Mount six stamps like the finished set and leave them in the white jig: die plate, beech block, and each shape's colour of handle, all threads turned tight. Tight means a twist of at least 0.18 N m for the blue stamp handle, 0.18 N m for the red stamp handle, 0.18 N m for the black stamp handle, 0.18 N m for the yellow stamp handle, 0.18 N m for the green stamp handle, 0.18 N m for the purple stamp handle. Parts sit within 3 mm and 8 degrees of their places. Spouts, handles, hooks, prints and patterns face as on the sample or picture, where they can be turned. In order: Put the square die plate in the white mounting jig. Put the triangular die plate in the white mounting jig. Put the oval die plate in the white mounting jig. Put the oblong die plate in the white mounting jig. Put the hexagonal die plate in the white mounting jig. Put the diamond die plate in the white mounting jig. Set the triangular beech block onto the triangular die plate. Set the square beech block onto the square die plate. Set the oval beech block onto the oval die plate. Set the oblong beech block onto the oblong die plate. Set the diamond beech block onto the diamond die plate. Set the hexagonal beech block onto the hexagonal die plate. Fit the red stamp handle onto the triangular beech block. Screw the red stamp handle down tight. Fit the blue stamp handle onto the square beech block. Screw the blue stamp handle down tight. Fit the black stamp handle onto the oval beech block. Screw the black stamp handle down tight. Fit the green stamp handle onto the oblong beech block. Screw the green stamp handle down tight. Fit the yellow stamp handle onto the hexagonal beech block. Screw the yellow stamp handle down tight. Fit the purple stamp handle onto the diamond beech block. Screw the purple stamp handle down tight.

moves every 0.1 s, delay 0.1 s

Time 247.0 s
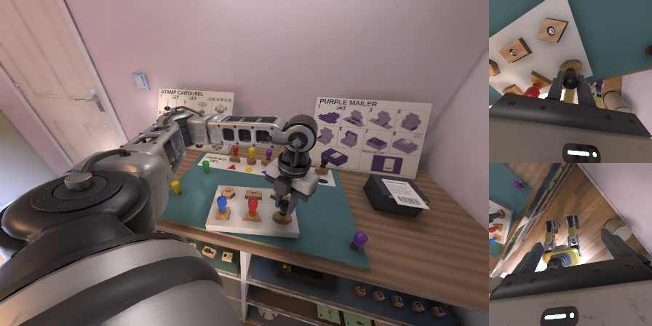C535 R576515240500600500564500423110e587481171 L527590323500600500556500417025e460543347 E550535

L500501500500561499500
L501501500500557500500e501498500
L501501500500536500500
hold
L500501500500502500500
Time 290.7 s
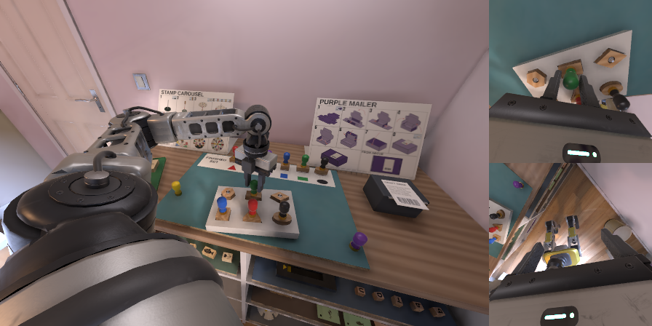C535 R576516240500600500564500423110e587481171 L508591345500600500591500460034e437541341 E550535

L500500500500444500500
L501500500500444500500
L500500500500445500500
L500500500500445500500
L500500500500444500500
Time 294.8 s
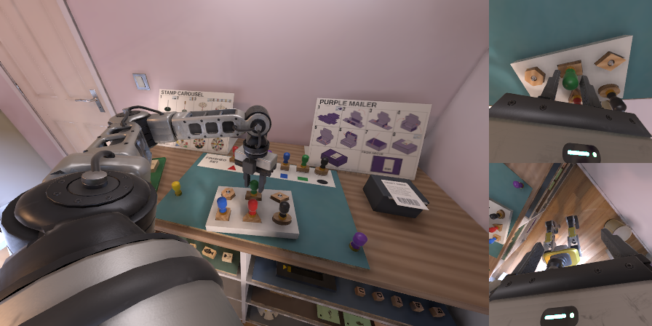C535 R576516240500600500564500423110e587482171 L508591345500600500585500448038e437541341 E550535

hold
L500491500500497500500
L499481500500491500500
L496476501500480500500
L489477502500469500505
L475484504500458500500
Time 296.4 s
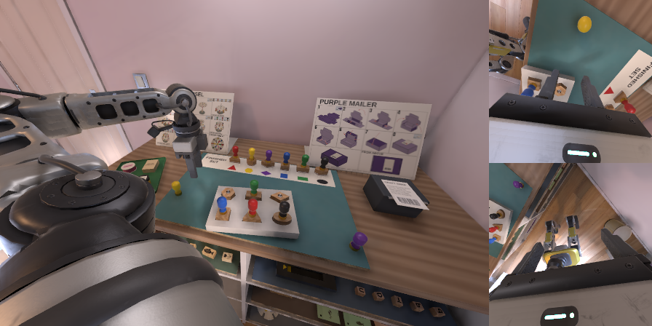C535 R576516240500600500564500423110e587481171 L458580353500600500485500599043e402525308 E550535

L456507507500446501500e489495475
L464517506500453500500
L474526504500462500500
L486523502500478500500
L495515501500492500500
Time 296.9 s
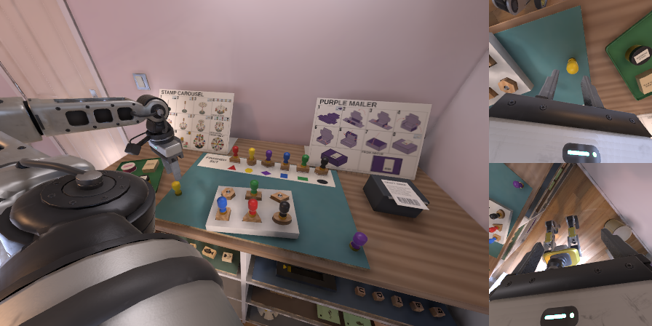C535 R576516240500600500564500423110e587481171 L442589355500600500421500562043e398523299 E550535

L500507500
hold
hold
hold
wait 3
L500505500500495500496
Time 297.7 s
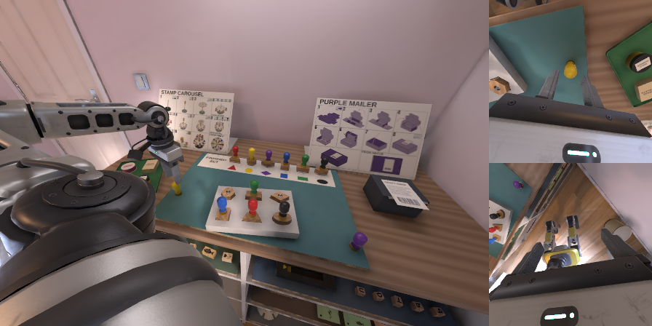C535 R576516240500600500564500423110e587481171 L442591355500600500421500561043e398523299 E550535

L500511500500490500500
L500518500500492500500
L500521500500496500500
L500518500
L500512500500500501493e499504501
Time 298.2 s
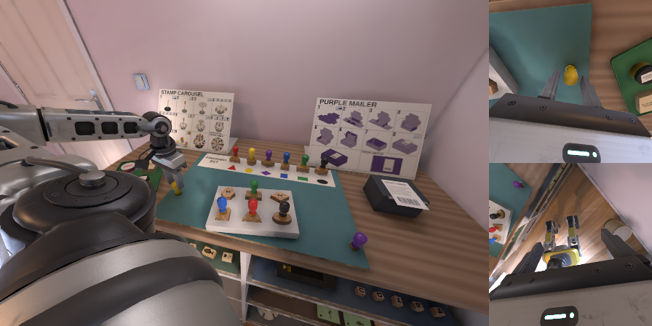C535 R576516240500600500564500423110e587481171 L442600355500600500415500552039e399523301 E550535

L500506500
L500502500500500500468
hold
hold
hold
L500498500
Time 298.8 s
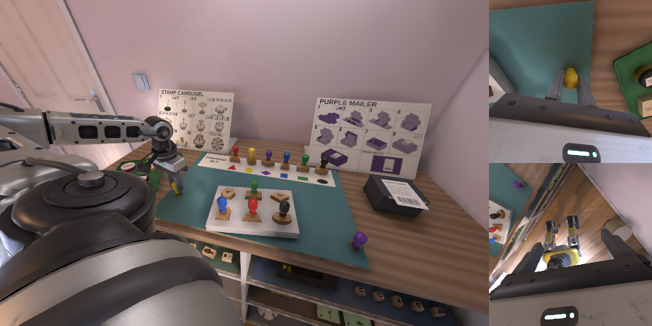C535 R576515240500600500564500423110e587481171 L442601355500600500415500552025e399524302 E550535

L500490500500499500500
L501481499500494500500
L508470498500476500500
L518464497500458500500
L529471495500450500500e505500511
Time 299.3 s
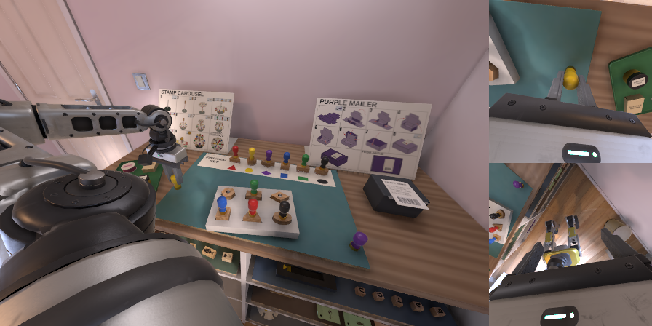C535 R576515240500600500564500423110e587481171 L445589355500600500402500522025e399522301 E550535

L538483493500449500500e508503519
L543492493500449500500e512504526
L544497493499448500500e514506529
L544500492500448499500e518511531
L544501492500448500500
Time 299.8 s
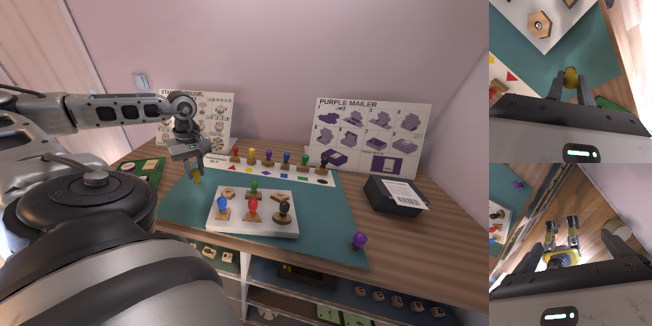C535 R576516240500600500564500423110e587481171 L467585351500600500424500434025e405525314 E550535

L544501493500450500500
L544503493500453500500
L537505493500463499500
L523507496500480499500
L510507498
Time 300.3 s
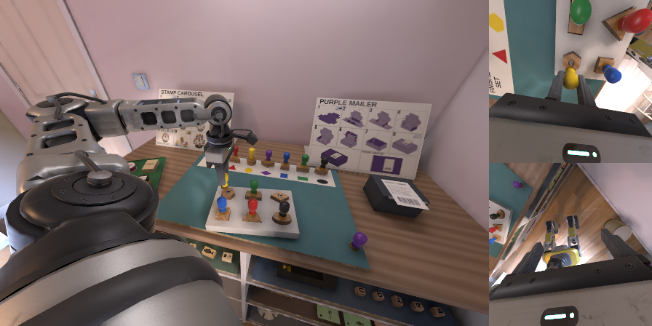C535 R576516240500600500564500423110e587481171 L487587347500600500484500401025e417532328 E550535

L502504499500499500500
L500501500
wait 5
L500501500
L500502500
L500504500
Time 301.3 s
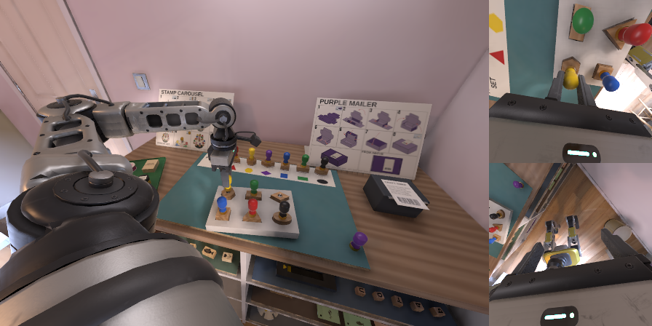C535 R576516240500600500564500423110e587481171 L487588347500600500485500401025e418532329 E550535

L500505500
L500504500
L500503500
L500503500
L500503500500504500500
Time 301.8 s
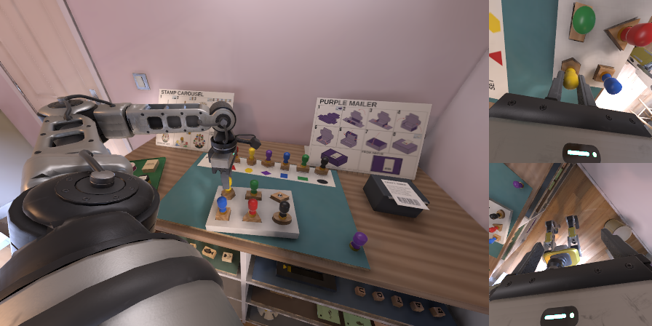C535 R576516240500600500564500423110e587481171 L487590347500600500485500401025e418532329 E550535

L500501500500524500500
L500501500500546500500
L500501500500557500500
L500501500500560500500
L500501500500560500500
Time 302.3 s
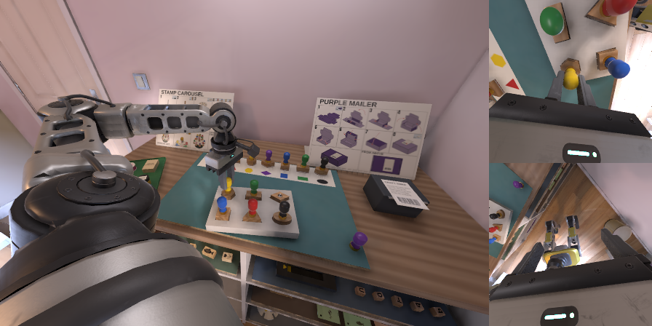C535 R576516240500600500564500423110e587481171 L487590347500600500436500424025e418532329 E550535

L500501500500560500500
L500501500500560500500
L500501500500560500500
L500501500500560500500
L500501500500560500500
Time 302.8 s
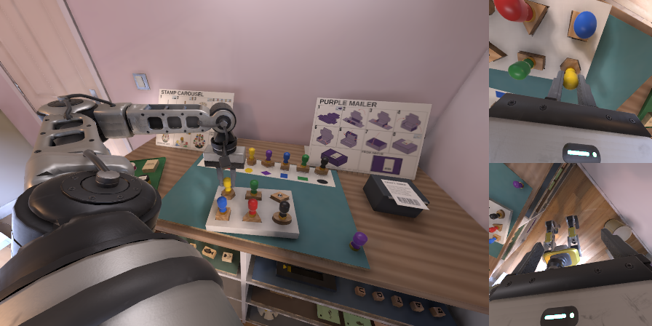C535 R576516240500600500564500423110e587481171 L487590347500600500406500533025e418532329 E550535

L500501500500560500500
L500501500500560500500
L500501500500560500500e499502501
L500501500500561500500
L500501500500561500500
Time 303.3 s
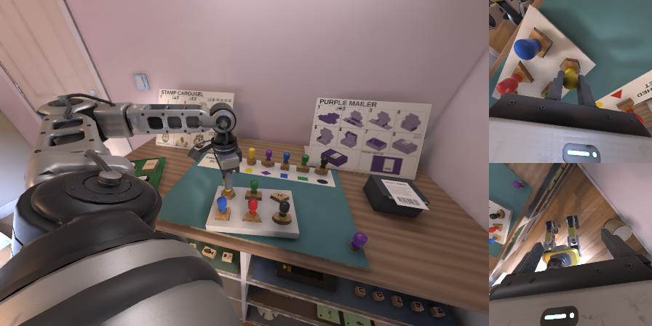C535 R576516240500600500564500423110e587481171 L487590347500600500486500599025e418532329 E550535

L500501500500560500500
L499501500500560500500
L499501500500560500500
L500501500500560500500
L500501500500560500500
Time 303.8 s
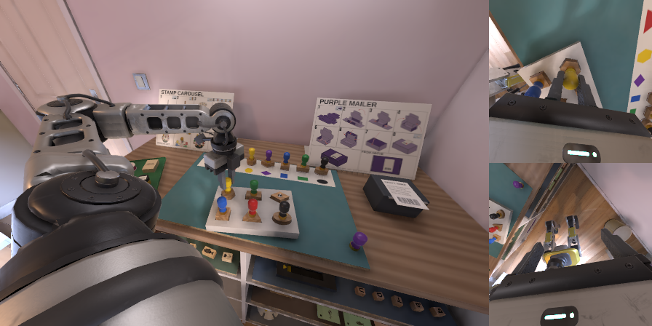C535 R576516240500600500564500423110e587481171 L487590347500600500582500557025e417532329 E550535

L500501500500560500500
L500501500500560500500
L500501500500560500500
L500501500500560500500e500504502
L500501500500560500500
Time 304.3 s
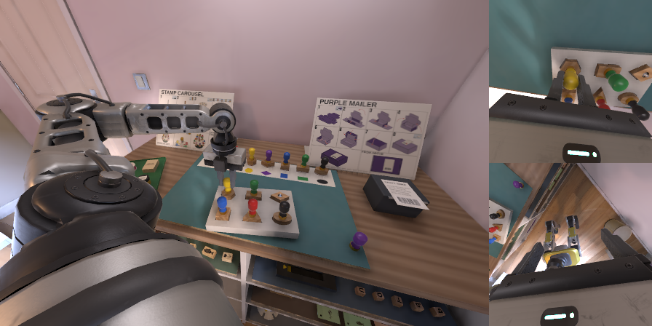C535 R576516240500600500564500423110e587481171 L487590347500600500588500453025e417532329 E550535

L500501500500556500500
L500501500500536500500
L500501500500514500500
hold
hold
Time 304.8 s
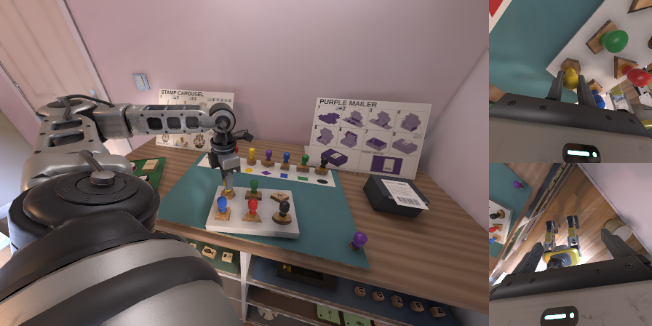C535 R576515240500600500564500423110e587481171 L487590347500600500542500409025e417532329 E550535

L500501500500500500510
L500501500500500500509
hold
hold
L500500500500495500500
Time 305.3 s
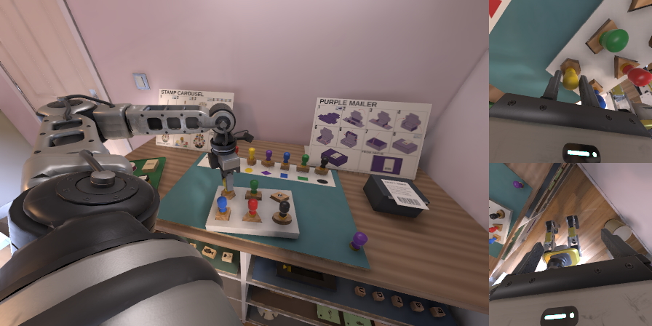C535 R576515240500600500564500423110e587481171 L487591347500600500542500409034e417532329 E550535

L500499500500475500500
L500499500500453500500
L500500500500441500500
L500500500500439500500
L500500500500439500500
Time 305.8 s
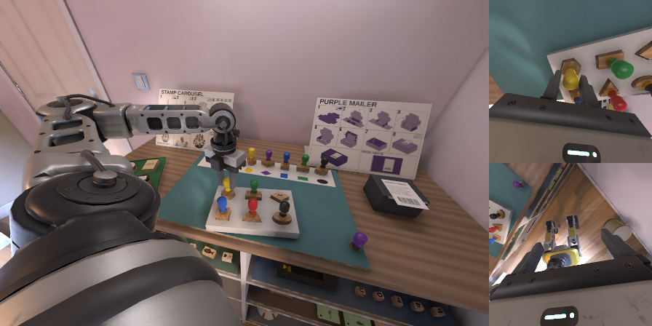C535 R576515240500600500564500423110e587481171 L487590347500600500594500466034e417532329 E550535

L500500500500439500500
L501500500500439500500
L500500500500439500500
L500500500500439500500
L500500500500439500500
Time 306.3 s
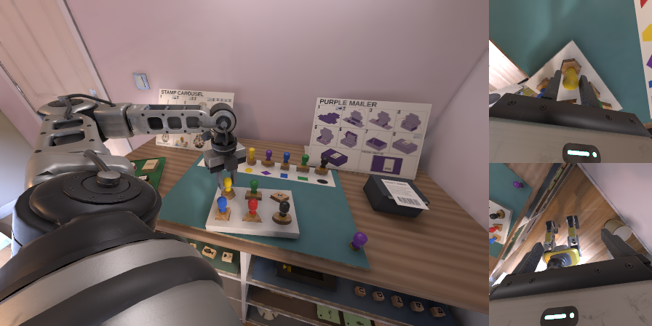C535 R576516240500600500564500423110e587481171 L487590347500600500572500570034e418532329 E550535

L500500500500439500500
L500500500500439500500
L500500500500439500500
L500500500500439500500e499502501
L500500500501439500500
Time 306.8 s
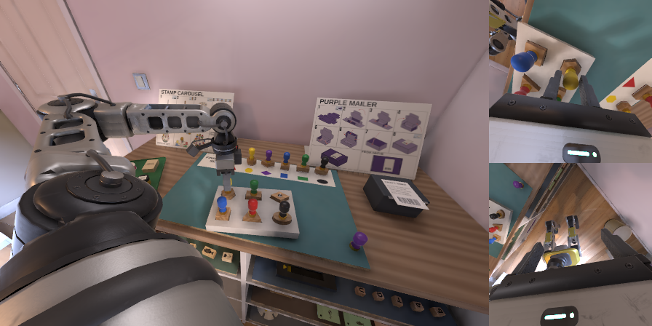C535 R576516240500600500564500423110e587481171 L487591347500600499469500595034e418532329 E550535

L500500501501439500500
L500500500500439500500
L500500500500439500500
L500500500500439500500
L500500500500439500500
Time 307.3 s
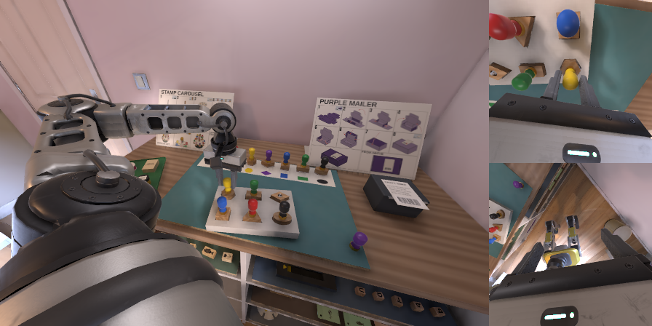C535 R576516240500600500564500423110e587481171 L487591347500600500401500514034e418532329 E550535

L500500500500439500500
L500500500500439500500
L500500500500439500500
L500500500500439500500e500503501
L500500500500439500500
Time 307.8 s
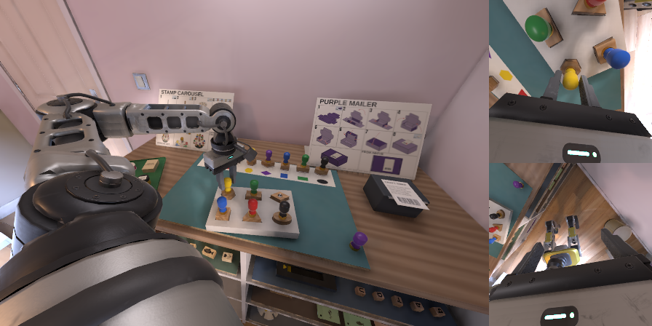C535 R576515240500600500564500423110e587481171 L487590347500600500444500417034e418532329 E550535

L500500500500444500482
L500500500500464500500
L500500500500486500500
hold
L500500500500504500500
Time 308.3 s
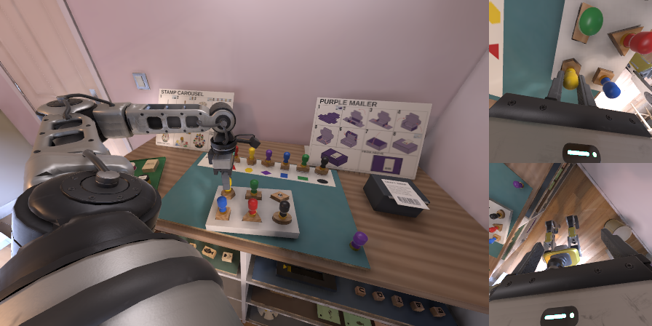C535 R576515240500600500564500423110e587481171 L487590347500600500495500400025e418532329 E550535

L500501500500525500500
L500501500500548500500
L500500500500559500500
L500500500500561500500
L500501500500561500500
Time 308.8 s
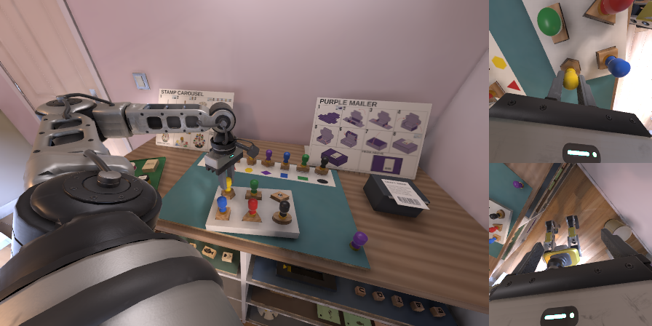C535 R576515240500600500564500423110e587481171 L487590347500600500425500434025e417531329 E550535

L500501500500561500500
L500500500500561500500
L500500500500561501500
L500500500500561500500
L500501500500561500500
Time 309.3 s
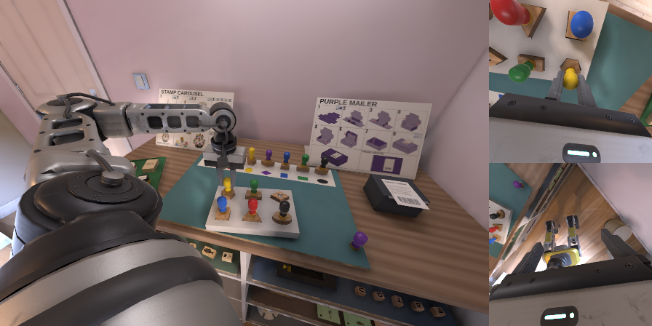C535 R576515240500600500564500423110e587481171 L487590347500600500408500538025e418531329 E550535

L500501500500561500500
L500500500500561500500e499503501
L500500500500561500500
L500501500500561500500
L500501500500561500500
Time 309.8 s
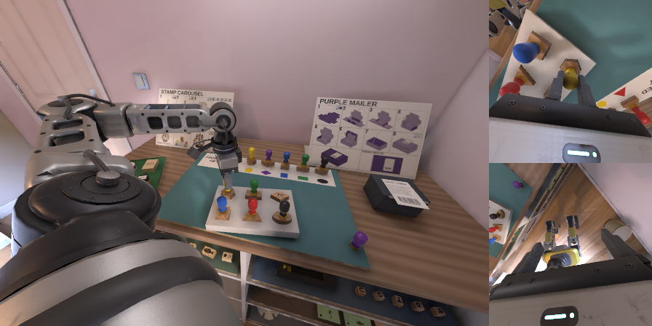C535 R576515240500600500564500423110e587481171 L487590347500600500493500600025e418532329 E550535

L500501500500561500500
L500500501500561500500
L500500501500561499500
L500500500500561499500
L500500500500561500500
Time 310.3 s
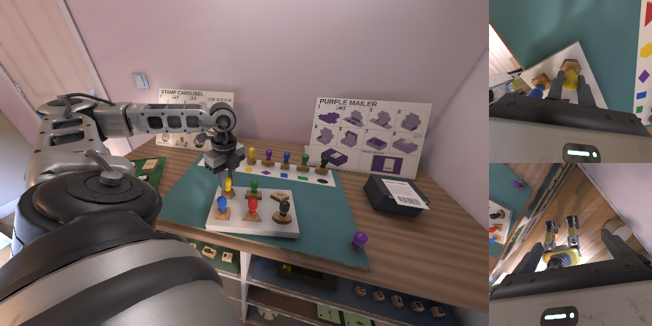C535 R576515240500600500564500423110e587481171 L487590347500600500586500550025e418531329 E550535

L501501500500561500500
L501501500500561500500
L500500500500561499500
L500500500500561499500
L501500500500561500500e499503501
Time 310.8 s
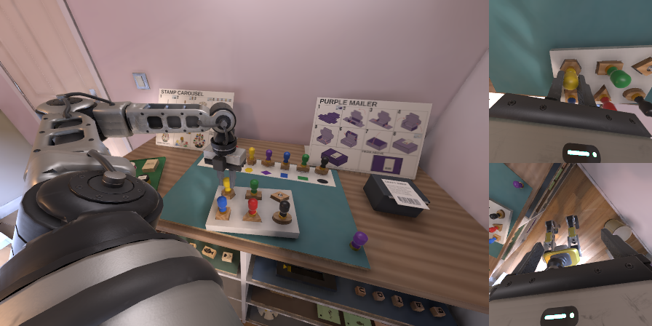C535 R576515240500600500564500423110e587481171 L487590347500600500583500445025e417531329 E550535

L501501500500557500500
L501501500500537500500
hold
L500500500
hold
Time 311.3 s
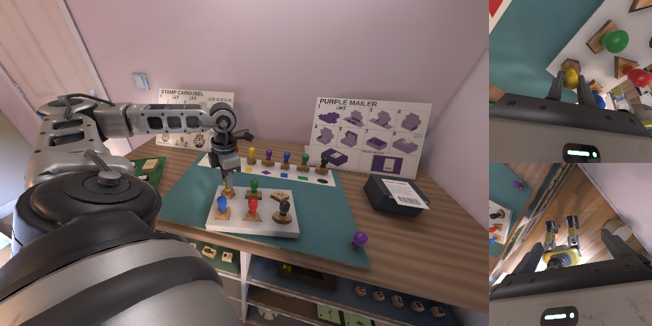C535 R576515240500600500564500423110e587481171 L487590347500600501542501409025e418532329 E550535

L500500500499500500510
L500500500500500500509
hold
L500500500500500500500
L500500500500496500500
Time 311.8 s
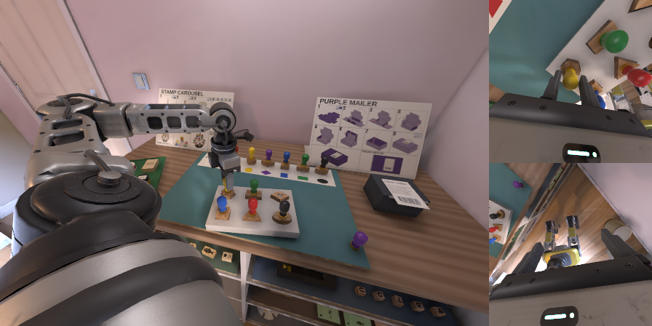C535 R576515240500600500564500423110e587481171 L487590347500600500542500409034e418532329 E550535

L500500500500475500500
L500500500500453500500
L500500500500442500500
L500500500500439500500
L500500500500439500500
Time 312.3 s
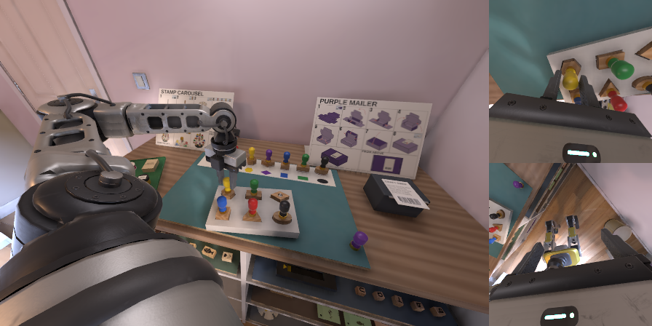C535 R576515240500600500564500423110e587481171 L487590347500600500594500466034e418531329 E550535

L500500500500439500500
L500500500500439500500
L500500500500439499500
L500500500501439500500
L500500500500439500500
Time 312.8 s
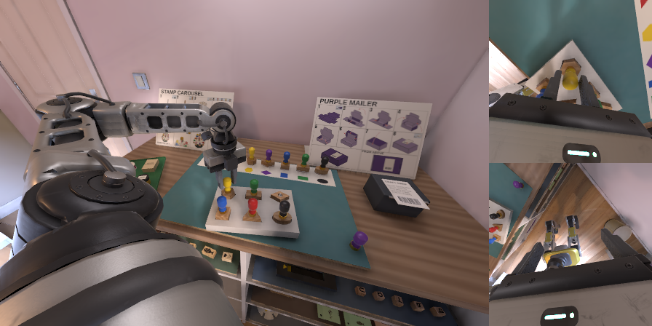C535 R576515240500600500564500423110e587481171 L487590347500600500572500570034e418531329 E550535

L500500500500439500500e499503501
L500500500500439500500
L500500500500439500500
L500501500500439500500
L500500500500439500500
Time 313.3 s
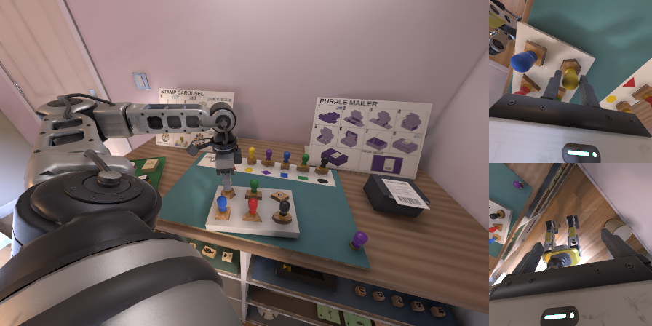C535 R576515240500600500564500423110e587481171 L487590347500600500469500595034e418532329 E550535

L500500500500439500500
L500500500500439500500
L500500500500439500500
L500500500500439500500
L500500500500439500500
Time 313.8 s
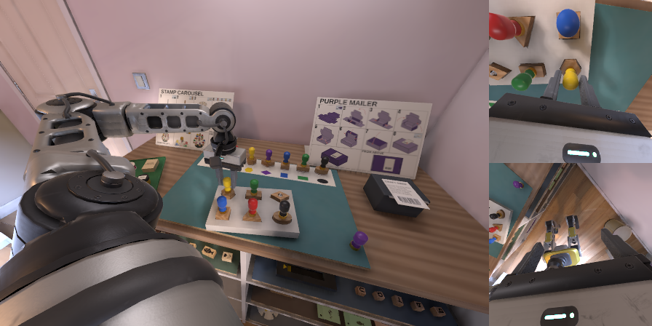C535 R576515240500600500564500423110e587481171 L487590347500600500401500514034e417531329 E550535

L500500500500439501500
L500500500500439501500
L500500500500439500500
Re500499500 L500500500500439500500e499503500
L500500500500439500500
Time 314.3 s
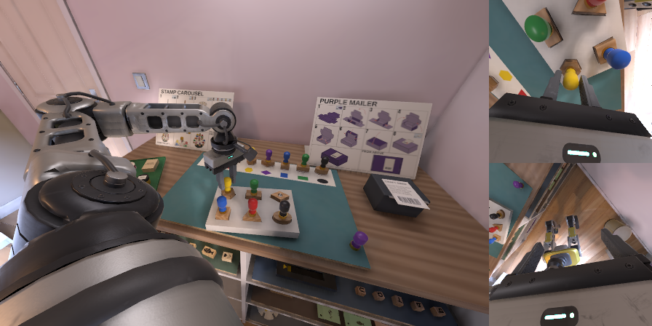C535 R576515240500600500564500423110e587481171 L487590347500600500444500417034e418532329 E550535

L501500500500444500482
L500500500500464500500
L500500500500486500500
L500500500
L500500500500504500500
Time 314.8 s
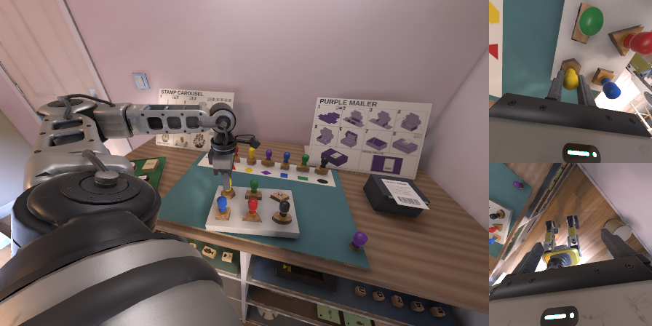C535 R576515240500600500564500423110e587481171 L487590347500600500495500400025e418532329 E550535

L500500500500525500500
L500500500500548500500
L500500500500559500500
L500500500500560500500
L500500500500561500500
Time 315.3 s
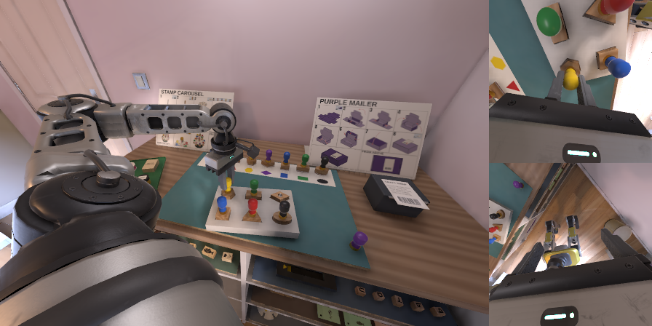C535 R576515240500600500564500423110e587481171 L487591347500600500425500433025e418532329 E550535

L500500500500561500500
L500500500500561500500
L500500500500561500500
L500500500500561500500
L500500500500561500500
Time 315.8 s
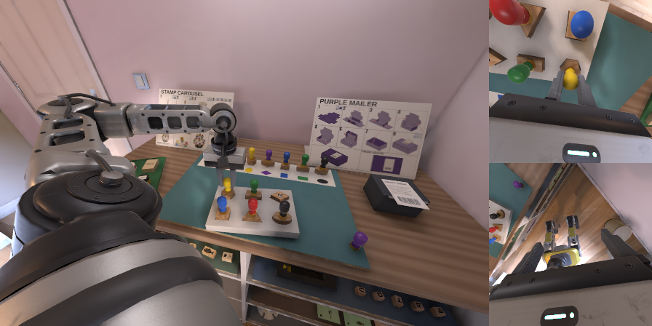C535 R576515240500600500564500423110e587481171 L487591347500600500407500538025e418531329 E550535

L500500500500561500500
L500500500500561500500
L500500500500561500500
L500500500500561500500e499503500
L500500500500561500500
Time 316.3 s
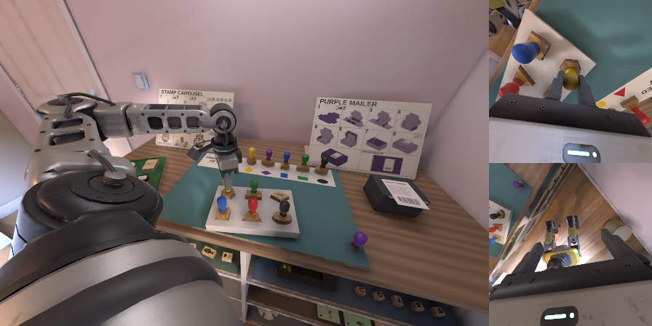C535 R576515240500600500564500423110e587481171 L487590347500600500493500600025e418531329 E550535

L500500500500561500500
L500500500500561500500
L500500500499561500500
L500500500499561500500
L500500500500561500500
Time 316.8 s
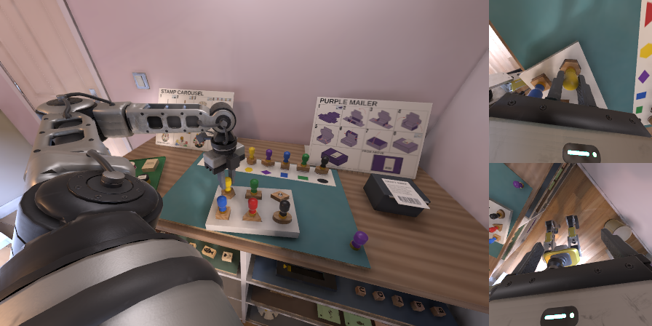C535 R576515240500600500564500423110e586481171 L487590347500600500586500550025e418531329 E550535

L500500500500562500500
L500500500500562500500
L500500500500561500500
L500500500500561500500
L500500500500561500500
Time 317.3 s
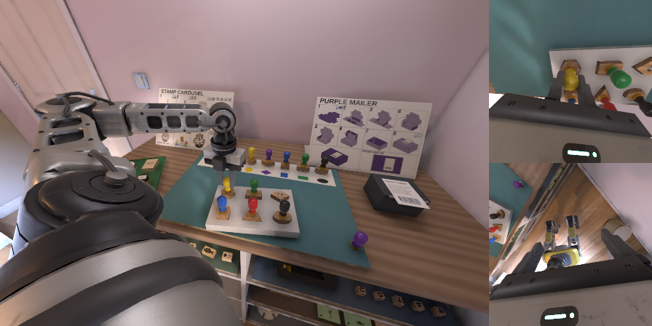C535 R576515240500600500564500423110e586481171 L487590347500600500583500444025e418531329 E550535

L500500500500557500500
L500500500500536500500
L500500500500514500500
hold
hold
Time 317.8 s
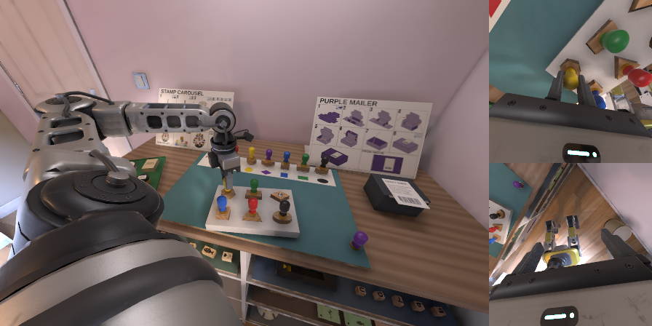C535 R576515240500600500564500423110e586481171 L487590347500600500542500409025e418531329 E550535

L500500500500500500510
L500500500500500500509
hold
hold
L500500500500496500500
L500500500500477500500
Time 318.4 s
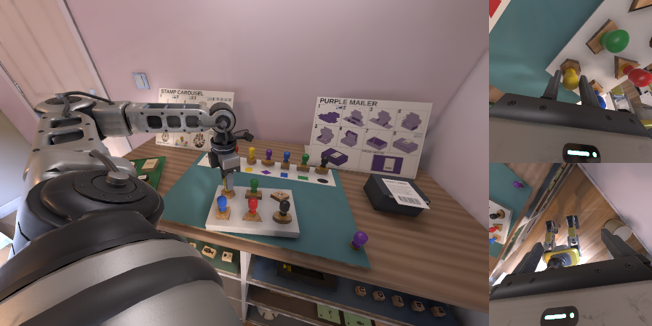C535 R576515240500600500564500423110e586481171 L487590347500600500542500409034e418531329 E550535

L500500500500457500500
L500500500500447500500
L500500500500445500500
L500500500500444500500
L500500500500444500500
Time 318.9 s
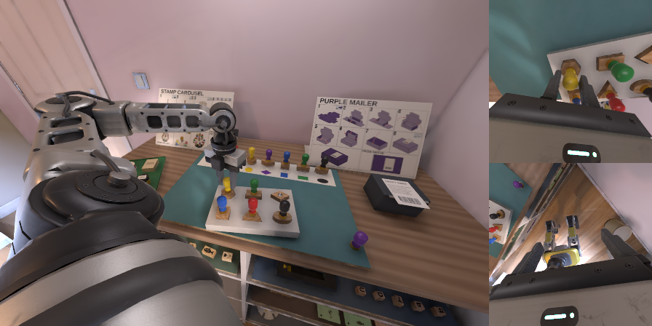C535 R576515240500600500564500423110e586481171 L487590347500600500595500469034e418530329 E550535

L500500500500445500500
L500500500500445500500
L500500500500445500500
L500500500500444500500
L500500500500444500500
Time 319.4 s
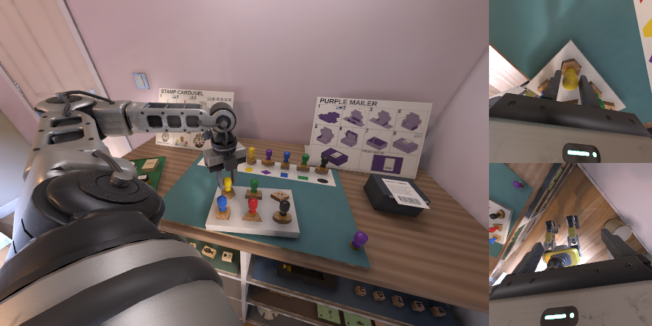C535 R576515240500600500564500423110e586481171 L487590347500600500577500564034e418530329 E550535

L500500500500445500500
L500499500500445500500
L500499500500444500500
L500500500501444500500
L500500500501445500500
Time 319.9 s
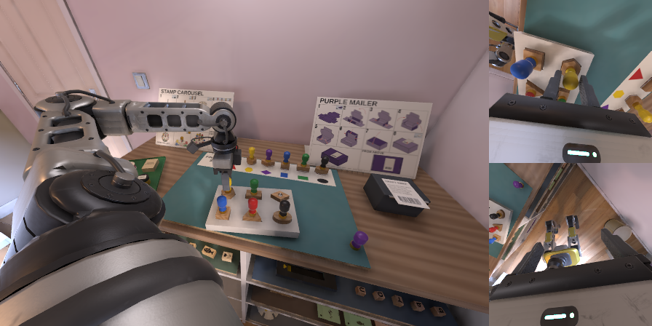C535 R576515240500600500564500423110e586481171 L487590347500600500486500599034e418530329 E550535

L500500500500445500500e500503501
L500500500500448500482
L501500500500467500500
L500501500500488500500
hold
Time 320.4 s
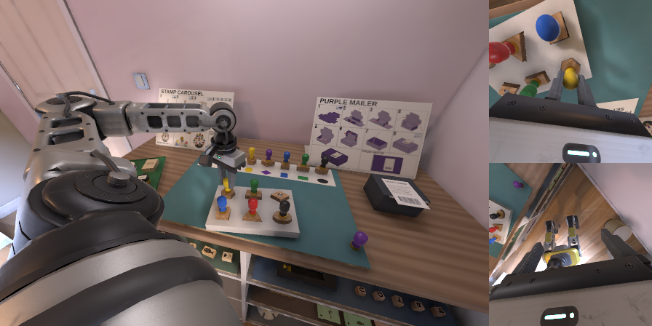C535 R576515240500600500564500423110e586481171 L487590347500600500419500559025e418531329 E550535

L500501500500504500500
L500501500500523500500
L500501500500545500500
L500501500500556500500
L500501500500558500500
